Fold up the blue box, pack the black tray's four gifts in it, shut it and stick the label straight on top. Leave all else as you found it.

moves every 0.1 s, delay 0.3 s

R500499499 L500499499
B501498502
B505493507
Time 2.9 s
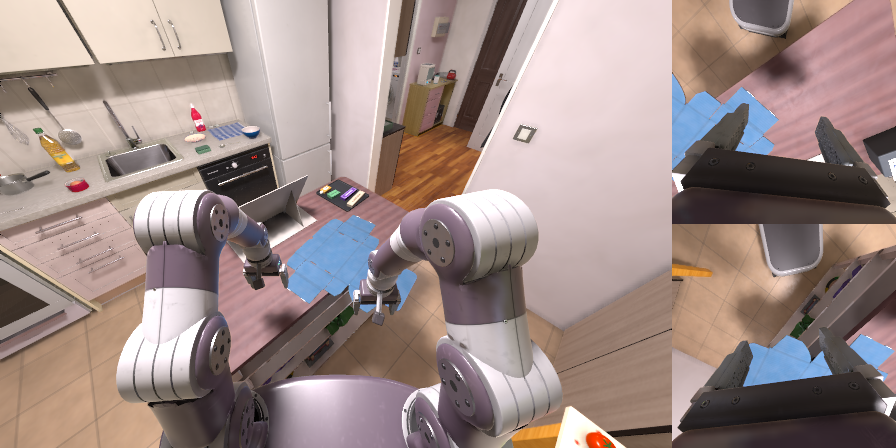C544 R531662326500600500400500500094e540545291 L450664348500600500400500501094e452553304

B510486515
B515478523
B520471530
B524465536
B528460542
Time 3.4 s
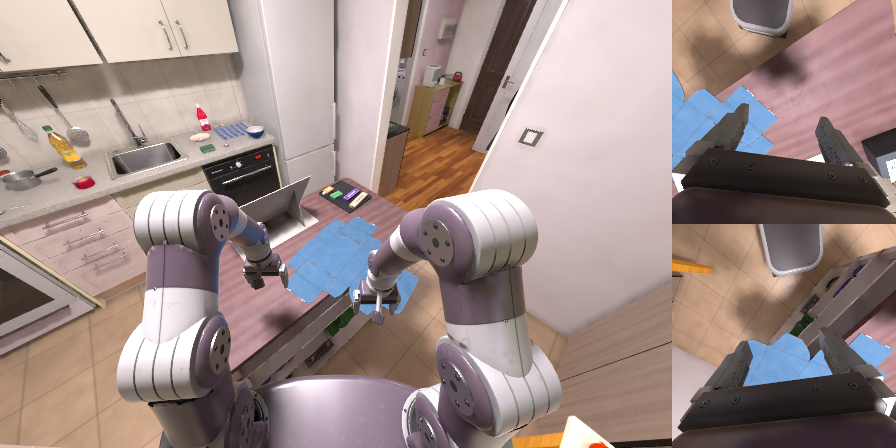C543 R532662327501600500400501500094e541545291 L450664349501600500400501500094e453553305

B532456548
B536452552
B539448556
B541445559
B542443561
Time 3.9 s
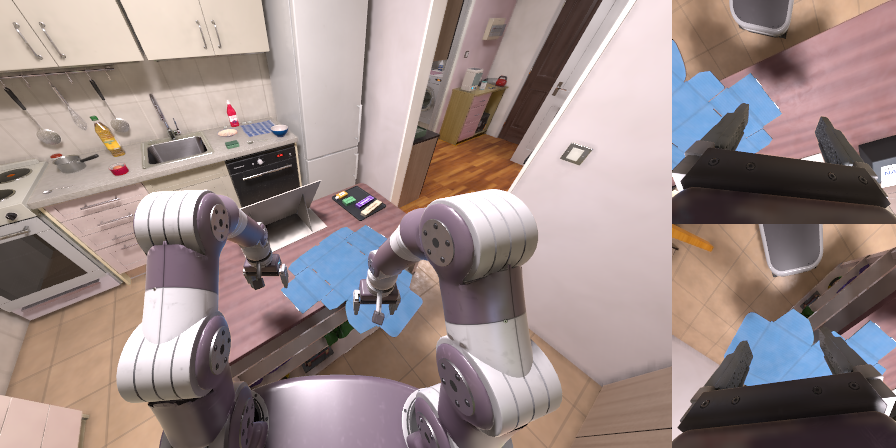C544 R531662327500600500400500500094e539545290 L450664349500600500400500501094e451553304

B542443561
B542443561
B542444560
B540446558
B538449555
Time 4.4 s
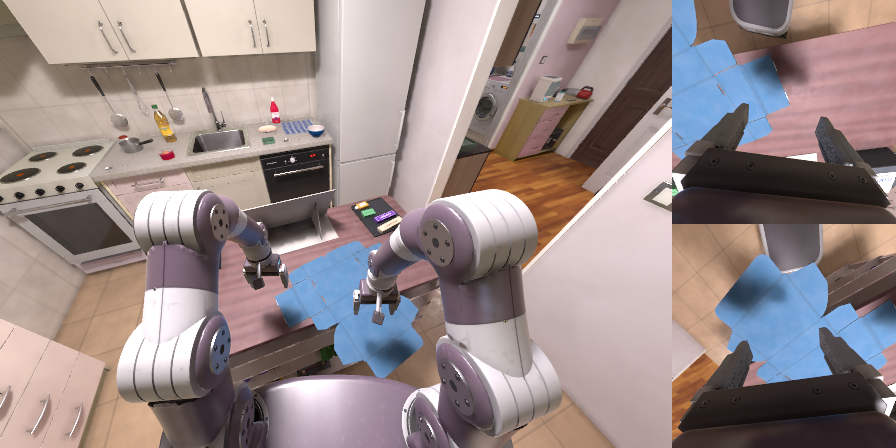C544 R531662327500600500400500500094e537545289 L450664349500600500400500500094e450553303

B535452552
B532456547
B528461541
B523467535
B519473529
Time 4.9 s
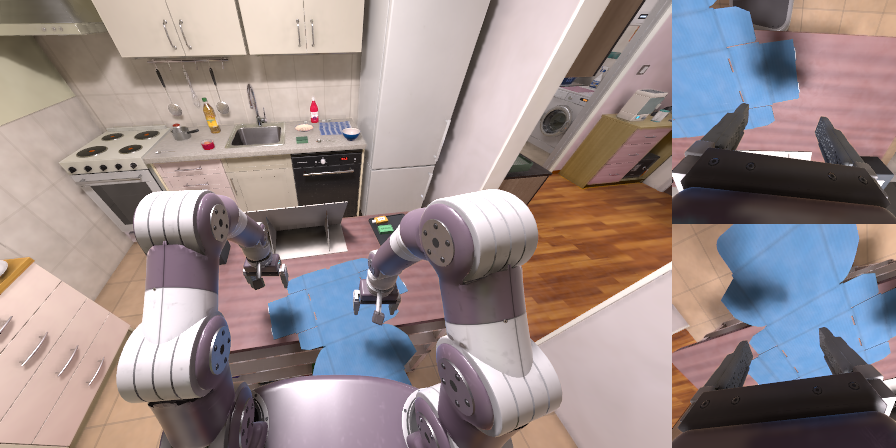C544 R531662326500600500400500500094e538545289 L450664348500600499400500500094e450553303

B514480522
R498499498 B509487514
B504494506
hold
hold
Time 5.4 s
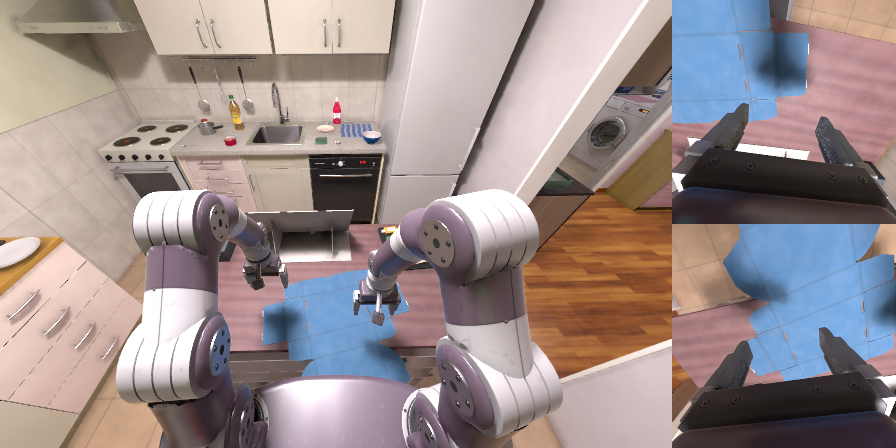C544 R531662326500600500400500500094e539545290 L449664348500600499400500500094e451553303

hold
hold
hold
hold
hold
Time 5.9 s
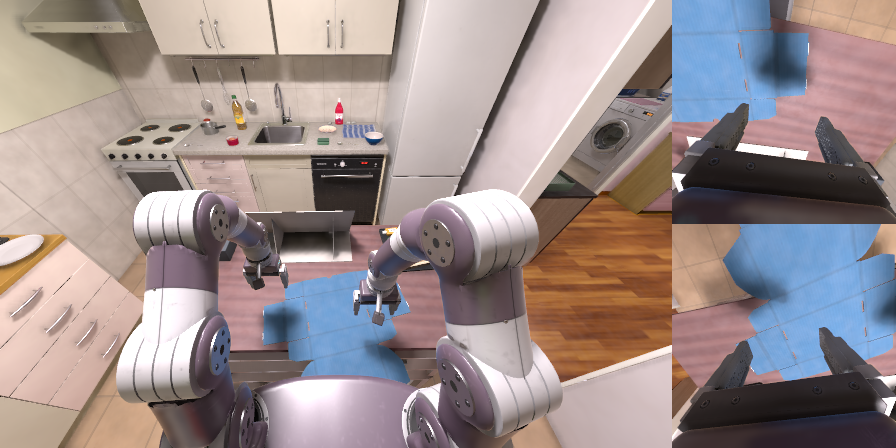C544 R531662327500600500400500500094e541545292 L450664349500600500400500501094e452553304

hold
R500498499 L500498499
R500492499e500493501 L500492499e500493501
R500484499e500484501 L501483499e500484501
R501477499e500478500 L501477499e500478500
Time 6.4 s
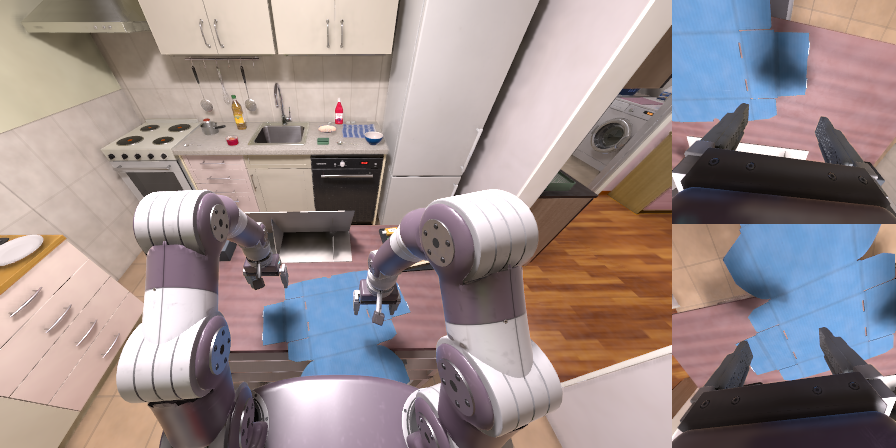C544 R531662326500600500400500500094e540545291 L450664348500600500400500500094e452553304

R501476499e500478499 L500476499e500478500
R500478499e500479501 L500478499e500479500
R500485499e499484503 L500484499e500484502
R500493499e499492503
hold
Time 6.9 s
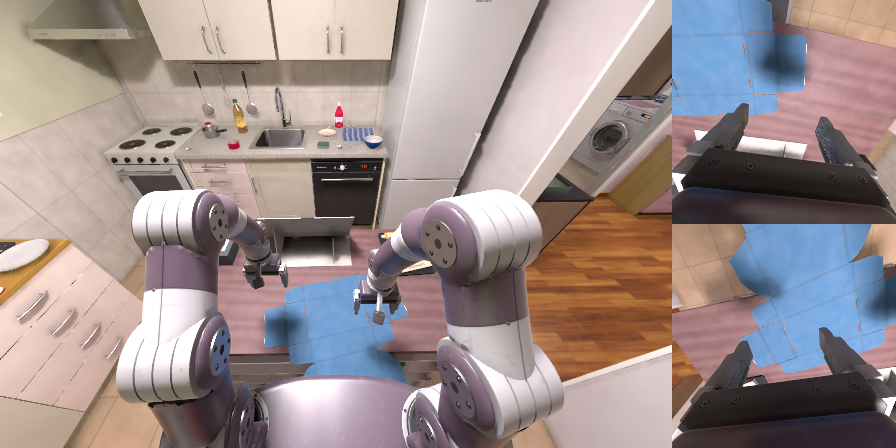C544 R531662327500600500400500500094e540546291 L450663349500600500400500501094e452553304

hold
hold
hold
R505508499498499500495 L504507491499499499495
R510519501496497501486 L508518483497498499487
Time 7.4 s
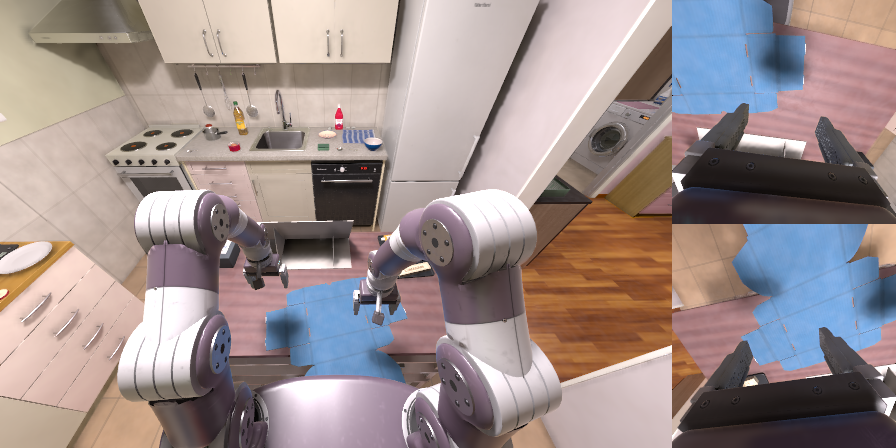C544 R531663326500600500400500500094e540545291 L450664349500600499400500500094e452553304

R514530503495496501500 L512528476495496498500
R518536503494495501477 L515533471494495498491
R519539503493494501500 L517536468493495497500
R519539503493494501491 L517536467493496497492
R519539503493494501500 L516536466493495497500
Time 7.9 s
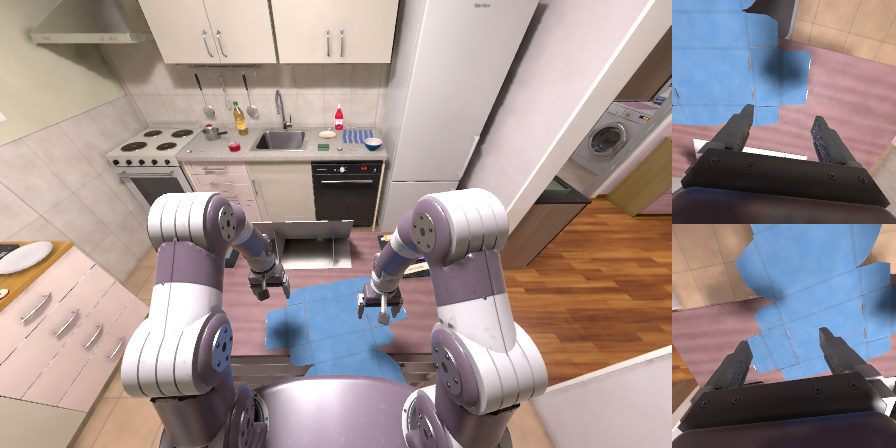C544 R535672328499600493400499496085e541550300 L453673341502600494400502496072e453556307

R519539503493494501491 L516536467493495497491
R519539503493494501500 L516536467494495497500
R519540503493495501497 L516537468494495497495
R515541502495496500500 L514538472494496498500
R510540501497497500500 L510539478496497498500
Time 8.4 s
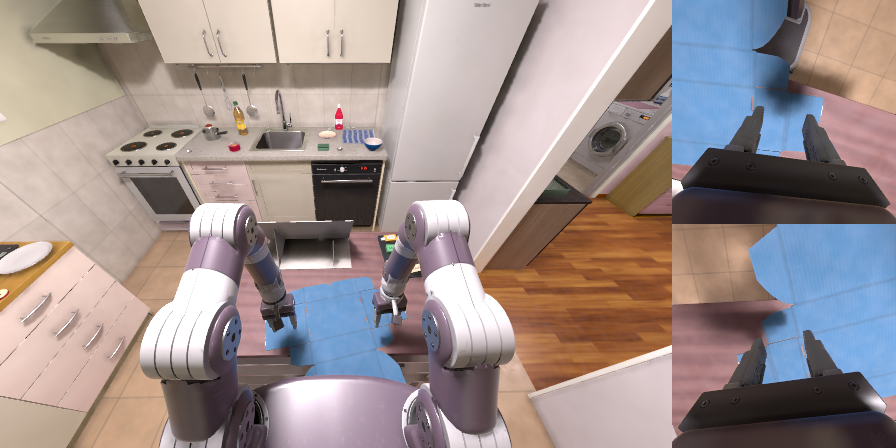C544 R546694329498598479401495485053e546569319 L462693324508598481401506487055e456568316

R505534500 L505536487498498498500
R501525500 L501530495
R499516499 L500520499
R499509499 L500511500
R500505499 L500506500
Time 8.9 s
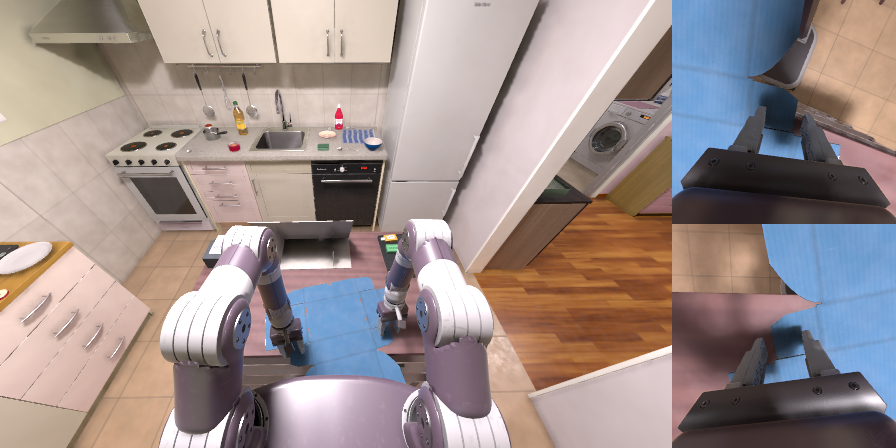C544 R551715330498596471402492481050e551590330 L467714312512596474402507480050e459588322

L500506500
hold
hold
R496503498 L504503500
R492502496 L508501499
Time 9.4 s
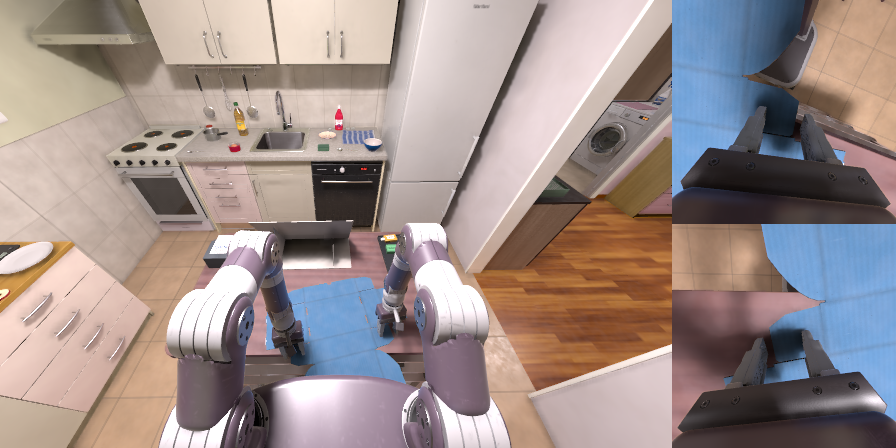C544 R551717331499596472402494480050e551594332 L467717313511596475402506480049e460592325

R490501496499499502500 L510501499
R490501496 L509500501
R493499496 L506498502
R496496497 L504495501
R495491496 L505491501
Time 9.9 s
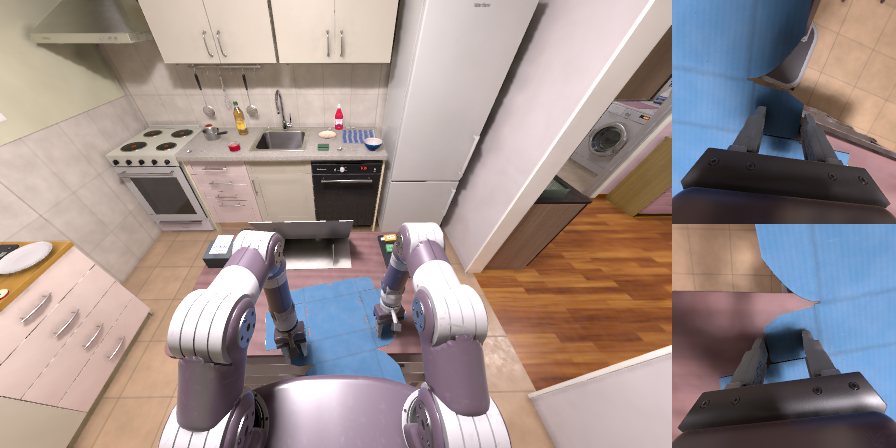C544 R549717330500596472402494480051e549593331 L469717312511596474402506480051e462592324

R494488496 L505488502
R493487495 L507486502
R492486495 L509485503
R490486495 L510485503
R488488494 L512486503
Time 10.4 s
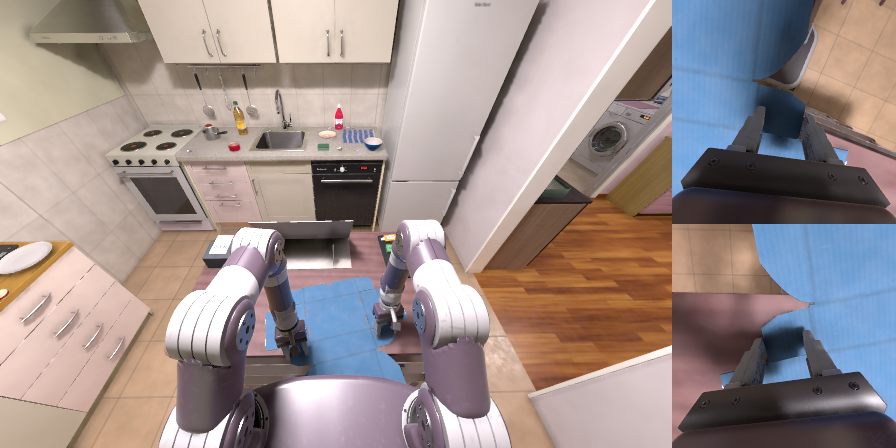C544 R548714330500596473402495480052e548591330 L470714312511596474402506480052e463589323

R487489494 L514487504
R486491494 L515489504
R486493494 L515492504
R489496494498500504500 L512495503
R505502498497499510500 L496500500502500490500
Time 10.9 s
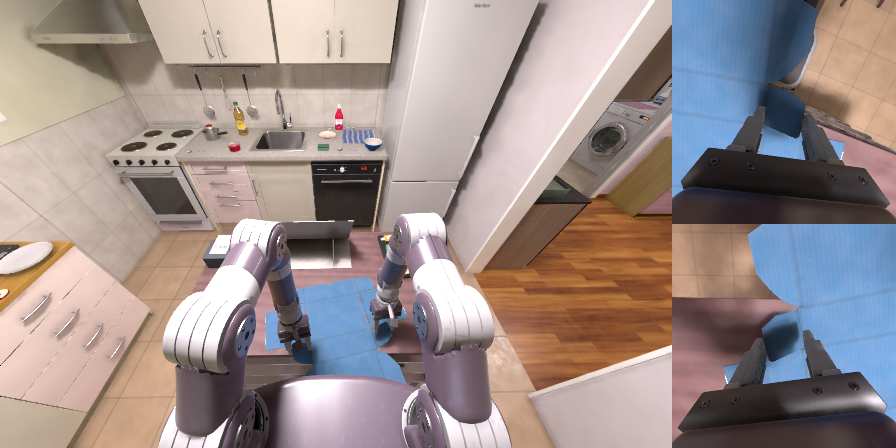C544 R545706330501596473402496480052e545583328 L474706313510596474402505480052e466582321

R522508502495499516500 L480506496503500483500
R523514502495500519500 L478512496503500481500
R514517502496500517500 L486516495504501483500
R505518500498500514500 L494519495504501487500
R501516499499500510500 L499517497503501490500
